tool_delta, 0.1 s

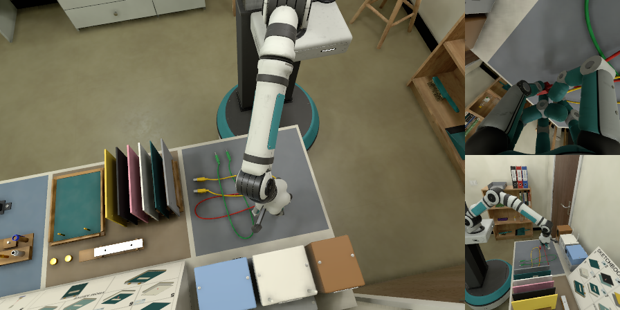R 114 873 228, 35 93 7, -18 0 98, 8, tips 0 -8 147, 26 -8 108, 7 13 148, -7 13 148, 20 6 94. Base. Camera 927, -3 91 40, 100 4 0

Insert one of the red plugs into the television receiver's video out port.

R504502500499501496492t500519488i500500500m494487493r507485492l500500500 B500500500
